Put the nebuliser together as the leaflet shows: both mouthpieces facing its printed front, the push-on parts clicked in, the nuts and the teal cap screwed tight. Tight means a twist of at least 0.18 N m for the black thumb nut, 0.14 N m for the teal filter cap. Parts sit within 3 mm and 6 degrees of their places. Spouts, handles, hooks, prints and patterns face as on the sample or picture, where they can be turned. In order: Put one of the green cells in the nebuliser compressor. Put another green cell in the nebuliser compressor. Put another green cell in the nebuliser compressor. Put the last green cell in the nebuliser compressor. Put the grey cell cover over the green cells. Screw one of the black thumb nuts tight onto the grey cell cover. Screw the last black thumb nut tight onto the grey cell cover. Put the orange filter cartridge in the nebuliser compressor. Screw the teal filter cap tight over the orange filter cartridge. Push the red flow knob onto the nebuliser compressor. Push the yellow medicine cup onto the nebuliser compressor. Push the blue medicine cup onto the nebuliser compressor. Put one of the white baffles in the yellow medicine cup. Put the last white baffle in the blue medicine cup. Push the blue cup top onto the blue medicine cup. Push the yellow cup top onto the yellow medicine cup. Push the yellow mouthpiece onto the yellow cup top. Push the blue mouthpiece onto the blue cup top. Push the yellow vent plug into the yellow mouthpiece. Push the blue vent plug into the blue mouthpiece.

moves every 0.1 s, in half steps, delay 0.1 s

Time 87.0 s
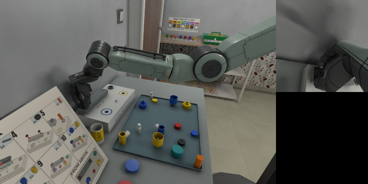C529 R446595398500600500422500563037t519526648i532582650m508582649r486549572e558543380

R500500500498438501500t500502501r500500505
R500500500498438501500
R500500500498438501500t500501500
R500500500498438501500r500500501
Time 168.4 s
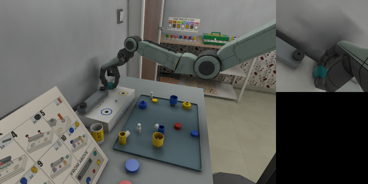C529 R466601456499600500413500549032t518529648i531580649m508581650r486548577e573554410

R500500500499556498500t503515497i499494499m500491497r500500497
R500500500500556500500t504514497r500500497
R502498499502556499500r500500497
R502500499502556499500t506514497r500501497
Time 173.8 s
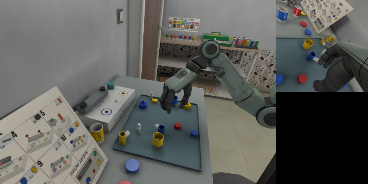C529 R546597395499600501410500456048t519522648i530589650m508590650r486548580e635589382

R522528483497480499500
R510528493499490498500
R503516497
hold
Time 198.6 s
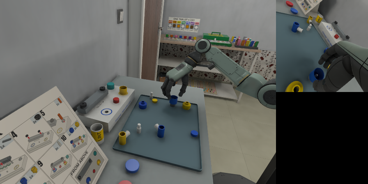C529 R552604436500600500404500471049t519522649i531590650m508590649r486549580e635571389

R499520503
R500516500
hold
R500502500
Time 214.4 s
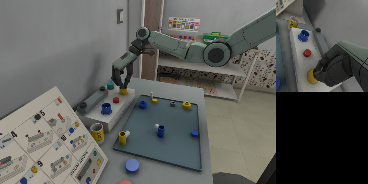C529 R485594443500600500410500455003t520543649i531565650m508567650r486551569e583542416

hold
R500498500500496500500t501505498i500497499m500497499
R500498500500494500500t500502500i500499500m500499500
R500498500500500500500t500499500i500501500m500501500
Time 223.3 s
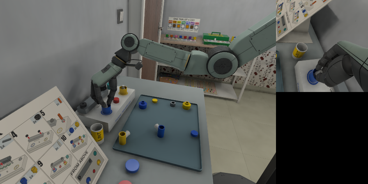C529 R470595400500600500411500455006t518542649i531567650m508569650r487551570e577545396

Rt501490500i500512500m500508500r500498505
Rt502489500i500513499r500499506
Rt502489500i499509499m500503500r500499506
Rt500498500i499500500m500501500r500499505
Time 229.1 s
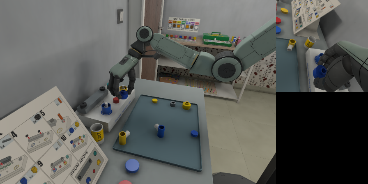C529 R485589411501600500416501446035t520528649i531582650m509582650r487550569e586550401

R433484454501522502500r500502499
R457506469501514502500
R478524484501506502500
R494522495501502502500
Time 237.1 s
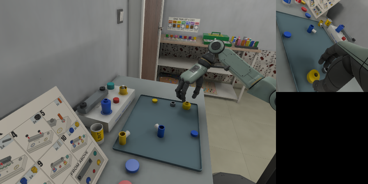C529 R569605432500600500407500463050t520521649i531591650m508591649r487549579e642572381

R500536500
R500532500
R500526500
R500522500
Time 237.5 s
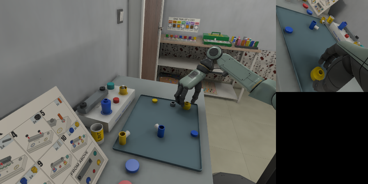C529 R568611432500600500407500463050t520521649i531591650m508591649r487549579e643572379

R500514500
hold
hold
hold
R500500500500498500500t500503500i500496500m500497500
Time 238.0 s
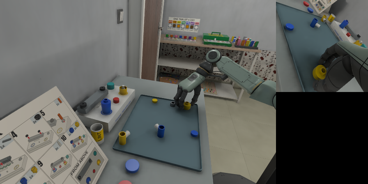C529 R568614432500600500407500463050t520521649i531591650m508591649r487549579e644572379

Rt500505500i500495500m500496500
R500500500500502500500i500495500m500496500
R500500500500506500500t500504500i500495500m500496500
R500498500500502500500t500504500i500495500m500496500
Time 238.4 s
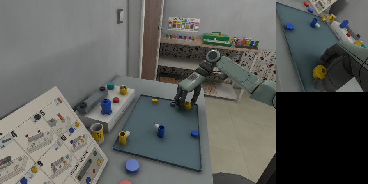C529 R568614432500600500407500464042t520526649i531586650m508587649r487549579e644572379

Ri500495500m500496500
R500500500500498500500t500499500i499500500m500496500
Rm500496501
Rt500502500i500499500m500501500
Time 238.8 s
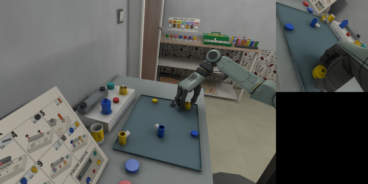C529 R568614432500600500407500463038t519526649i530584650m508582650r487549579e644572379

Rt500507499i500496499m500500499
R500496500t500508499r500500496
R500478500m500498499
R494458500t501507499i499496500m500497500
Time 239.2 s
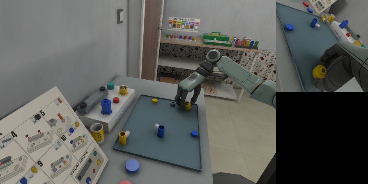C529 R568613432500600500407500463036t519528649i531583650m508583649r487549577e644572379

R471450503t501508498i499495499m500496499r500500497
R445450506r500500497
R416458511r500500497
R392466517t502509499r500501497
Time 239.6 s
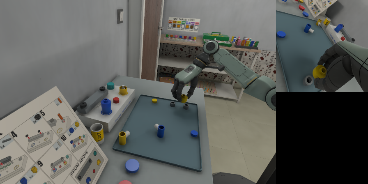C529 R557602433500600500407500463035t519528648i530582650m508582649r487549573e636571387

R382468518i500495499r500501497
R379468516t502511498i500494499m500496499r500501497
R378468517r500501497
R378468517501500502500
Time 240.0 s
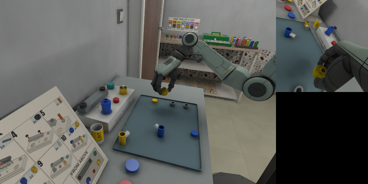C529 R534596436501600500407500463035t520528649i531582650m508582649r487550569e623568397

R378468517r500502498
R378468517
R382468518
R388470516
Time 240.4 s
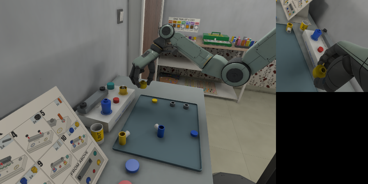C529 R504588440501600500407501463035t520529648i531583650m508582649r487552567e598555410

R400478514
R418488513
R448510508
R475526506
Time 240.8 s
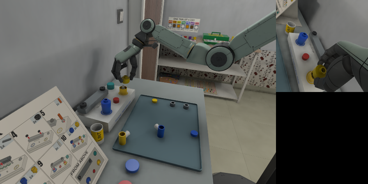C529 R487585443501600500407501463035t520529648i531583650m508582649r487552567e586545414

R492522502
R499506503
hold
hold
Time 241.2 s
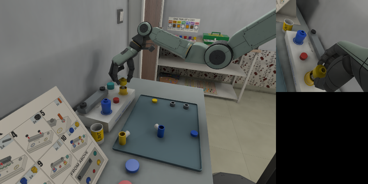C529 R485588443500600500407500463035t520529648i531583650m508582649r487552567e584543415

hold
hold
R500506500
R502510499
R502514499
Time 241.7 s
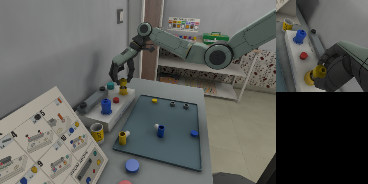C529 R485589443500600500407500463035t520529648i531583650m508582649r487552567e584544415

R500514500
R500516500
R500518500i498493498
R500516500
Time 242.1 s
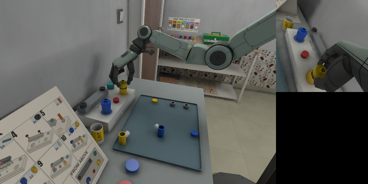C529 R485593443500600500407500463035t520529648i531583650m508582649r487552567e584544415

R500512500
hold
hold
R500504500t502515497i499492498m500494498r500499501
R500506500t503529491i499485496m500488495r500499502
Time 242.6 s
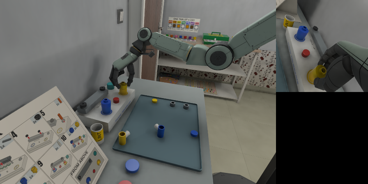C529 R485594443500600500407500463035t520528648i530582650m508582649r487552567e584544415

R500510500t505543483i498478493m499481492
R500516500t505543483i497478493
R500522500i497477493m499481493r500500499
R500528500t505542484
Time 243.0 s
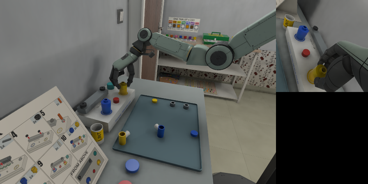C529 R485595443499600500407499463032t520530648i531582649m507581648r487551569e584544415

R500534500
R500538500
R500542500
R500544500
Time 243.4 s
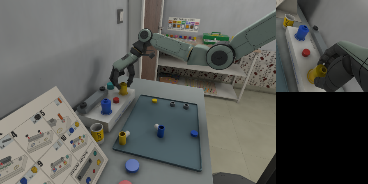C529 R485595443498600500407499463032t520530648i531581649m507580648r487551568e584544415

hold
hold
hold
R500522500
R500504500
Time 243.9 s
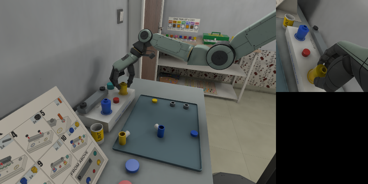C529 R485596443498600500407498463032t521529648i531581649m507579648r487551568e584544415

R500498500
R500494500t504544483
hold
hold
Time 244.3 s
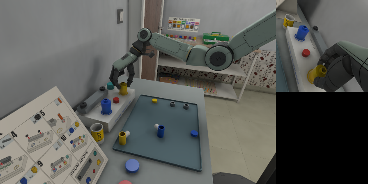C529 R485595443500600500407500463032t520529648i531581650m507580649r487551568e585544414

hold
R500498500t502523494i498489497m500491497
R500500500t499500500i500499500m500499500
R500500500500498500500t500499500i500501500m500501500
R500502500499496498500
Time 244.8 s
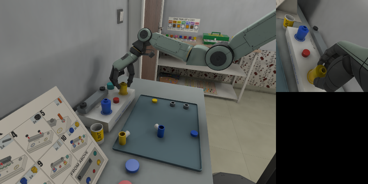C529 R485595443499600500407499463035t520527649i531582650m507581649r487551568e585544414

Rt500501500i500501500m500501500
Rt500500499i500501500m500501500
Rt500497499i500505500m500505500r500500501
Rt499493499i499510500m501511500r500498506
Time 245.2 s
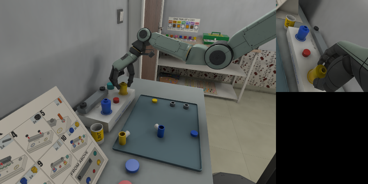C529 R485595443500600499408500462038t521526649i532584650m507582649r487551568e584544415

R500500500i499508500r500497508
R500498500t499497500i499503500m501504500r500498508
R500482500t500500501i500499500m500500501r500499506
R501462497t500501501
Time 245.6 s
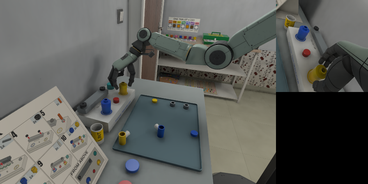C529 R485595443500600499408500462053t520520648i531592650m508592649r487548576e584543415

R509460476501502502500r500500502
R521472445500504500500t500501500
R529492418501506497500r500500501
R531506403500510500500
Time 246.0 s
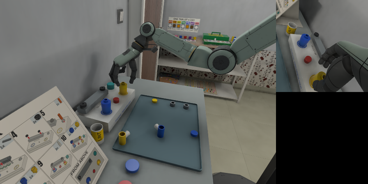C529 R489587433500600500407500464051t520521649i531591650m508591650r487548579e589550408

R529514397500512500500
R524516396499512498500
R516516397499512498500m501500500
R512516396500512500500
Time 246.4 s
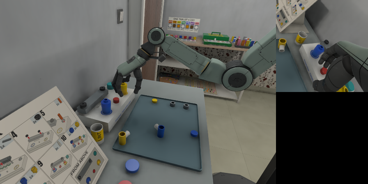C529 R494590413500600500404500472050t520522649i531591650m508591650r487548580e597558398

R506516396498512501500
R499516394497512499500
R493514395499510498500
R487514397500510500500
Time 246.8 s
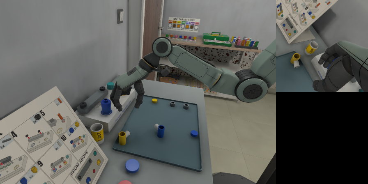C529 R494594387500600500402500482050t520522649i531591650m509591650r487548580e603563384

R486518406500508500500
R487522418498506501500
R491528444498504501500
R496534472
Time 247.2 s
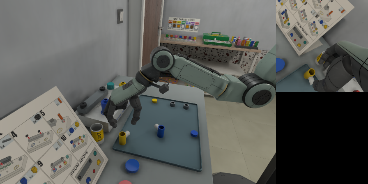C529 R492597370500600500401500487050t520522649i531591650m509591650r487548580e603563379

R497524490501502502500
R500510500
hold
hold
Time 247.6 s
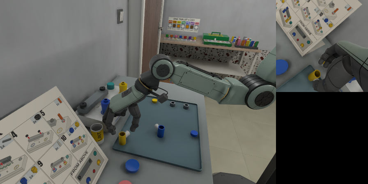C529 R491602368500600500401500489050t520522649i531591650m509591650r487548580e604564377

R498510501t500501500i500499500m500498500
R496520499t500504500i500496500m500495500
R496524499t500505500i500495500m500494500
R498524501i500495500m500495500
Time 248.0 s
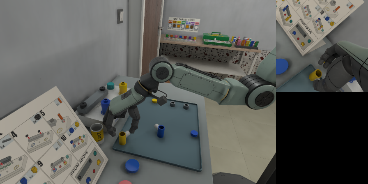C529 R490605368500600500401500489043t520525649i531587650m509587650r487548580e604564377

R500522500t500504500i500496500
R500518500t500508499i499496500m499496499r500500499
Rt499500500i500499500m500499500r500501500
Rt500501500i500499500m500499500r500501500
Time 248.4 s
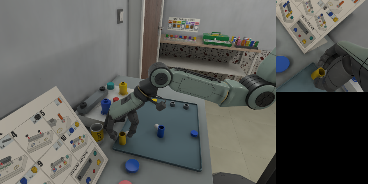C529 R490609368500600500401500489033t520531648i530583650m508583650r487548579e605564377

R500500500t500498500i500501500m500501500r500500501
hold
R500500500500498500500t500501500i500499500m500498500
Rt500504500i500496500m500495500
R501500502500498500500
R501502502500500500500t500504500i500495500m500495500
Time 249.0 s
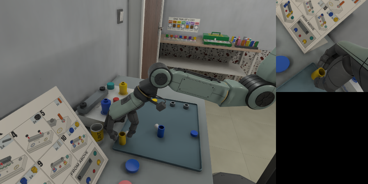C529 R490609368500600500401500488030t520531648i530581650m508580650r487548580e605564378

R500500500500504500500t500503500i500495500m500495500
Rt500503500i500495500m500495500
R500500500500498500500t500503500i500495500m500495500
Rt500499500i500495500m500499500
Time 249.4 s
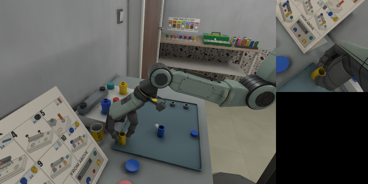C529 R490609368500600500401500489022t520534648i530575650m508575650r487548580e605564377

Rt500501500i500499500
Rt500507499i500499499m500498499r500500498
Rt501510498i500499499m500496498r500500496
R500498500t501508498
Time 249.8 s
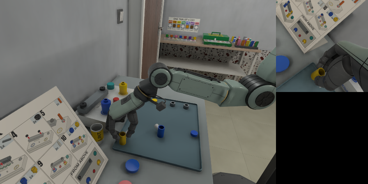C529 R490609368500600500401500488020t520535649i531574650m508574650r487548579e605564378

R501480502500502500500i499497499r500500496
R500460506500508500500r500500497
R498446521500516500500i499496499r500500497
R498442542500526500500t500507498r500500497
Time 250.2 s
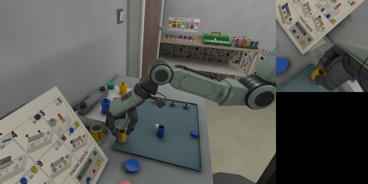C529 R490603369500600500400500492020t520535648i530574650m508574650r487549574e604564378

R496446568500536500500t500508498r500501497
R495454585499544498500t500509498m500495499r500501497
R495464594499548498500t500510497i499495498m500495498r500501497
R493468594500550500500t501511498m499494498r500501497
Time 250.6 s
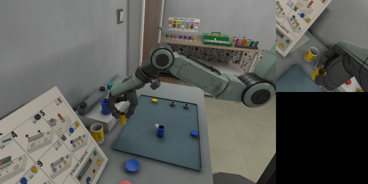C529 R490592385500600499402500521019t520536648i531574650m508574650r487549570e601562380

R494472590502552499500
R494472588502552499500
R494474588502552499500r500502499
R494474588502552499500
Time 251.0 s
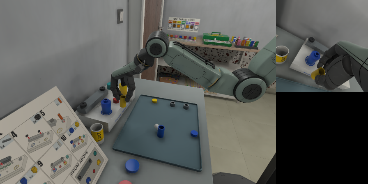C529 R488586405499600499418500557019t520536649i530574649m507573650r487550568e595559384

R495472592497552499500
R495470594494550500500
R495470598494548500500
R494472596493546498500
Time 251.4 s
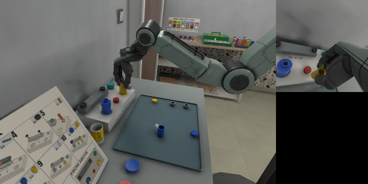C529 R487580425499600496445503584019t520536649i530574649m507573650r487552567e585552390

R494478588491538499500
R496488576492528500500
R499506551494518500500
R499522525494510500500
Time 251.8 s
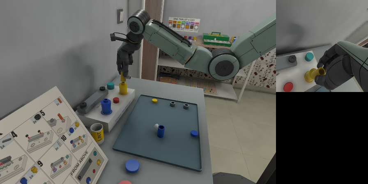C529 R486576443498599489469510595019t520536649i530574649m507573650r487552567e578545399

R498518507496504501500
R500506500t500511497i500495499
hold
hold
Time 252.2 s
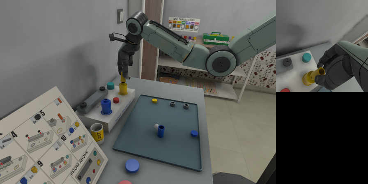C529 R486579445497599487472512595019t520536649i530574649m507573650r487552567e578545399

R500504500
R499506498500498500500
R499508498
R500506500
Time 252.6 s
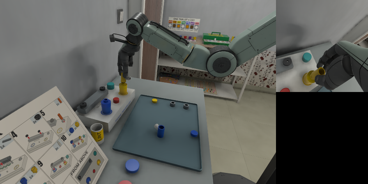C529 R486580445497599487471512595018t520536649i531574650m507573650r487552567e579545399

R499504498
hold
R499500496502500499500
R499500496504500499500
